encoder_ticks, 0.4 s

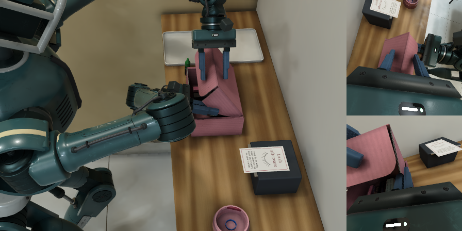R joints 104 1 -124 110 -150 102 135, 511 -20 98, 95 -20 -24, -22 -98 -3, 1. L joints 102 30 -93 78 -52 72 -52, 521 34 176, -8 -59 -81, -99 12 2, 49. Torso joints 345. Base. Camera 239 -797 1007, 13 65 -75, 98 -20 0
3233,2057,633,3303,342,3207,3579,1,3203,2385,990,2930,1454,2865,1458,49,345,0,0,2048

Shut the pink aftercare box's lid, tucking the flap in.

3233,2058,634,3304,342,3207,3578,24,3202,2383,989,2928,1453,2867,1458,49,345,0,0,2048
